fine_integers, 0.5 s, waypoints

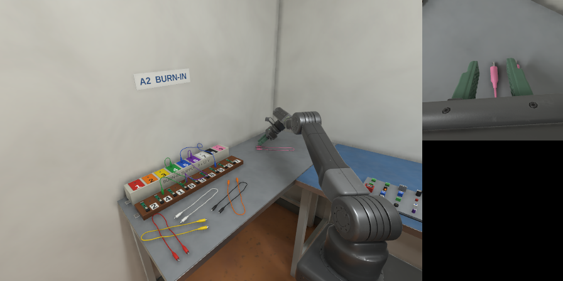R 734 -441 860, 55 44 -71, 62 -78 0, 37. Base. Camera 4 563 1406, 72 -57 -39, -64 -76 -7
73411,-44091,86000,-25410,-8901,-10535,3659,0,0,0

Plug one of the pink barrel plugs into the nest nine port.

73437,-44105,81448,-25409,-8895,-10531,2159,4,3,1
